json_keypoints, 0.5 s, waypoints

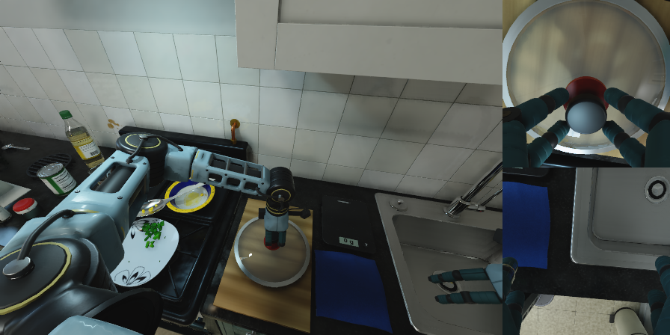R 499 -260 193, 16 8 -98, 43 -90 -1, 112, tips 18 -71 128, 19 71 128, -19 71 129, -19 -71 128. L 449 175 92, 0 0 -100, -86 -51 0, 32, tips 19 24 131, 19 -24 131, -19 -25 131, -19 24 131. Base. Head 33 41. Camera 125 46 666, 63 41 -66, 54 -84 0
{"right": {"points": [480.4, -269.1, 311.5, 471.1, -200.0, 193.7, 527.2, -319.2, 193.0], "thumb": [18.5, -70.9, 128.2], "index": [18.6, 71.4, 128.0], "middle": [-18.6, 70.7, 128.7], "ring": [-18.6, -71.2, 128.5]}, "left": {"points": [449.0, 174.9, 211.9, 426.4, 161.7, 91.9, 470.9, 188.0, 91.8], "thumb": [19.0, 24.1, 130.8], "index": [18.6, -23.8, 130.6], "middle": [-18.6, -24.8, 131.3], "ring": [-18.6, 24.5, 131.3]}, "base": [0.0, 0.0, 0.000], "head": [0.576, 0.714]}

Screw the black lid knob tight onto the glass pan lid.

{"right": {"points": [480.3, -269.2, 311.6, 471.0, -200.0, 193.9, 527.1, -319.1, 193.0], "thumb": [18.9, -71.3, 128.1], "middle": [-18.6, 71.0, 128.5], "ring": [-18.6, -71.0, 128.2]}, "left": {"points": [448.3, 175.1, 211.8, 455.9, 150.2, 91.9, 440.8, 199.5, 91.8], "thumb": [19.0, 23.6, 130.3], "index": [18.6, -23.5, 130.6], "middle": [-18.6, -24.3, 130.8], "ring": [-18.6, 24.4, 131.4]}, "head": [0.574, 0.714]}
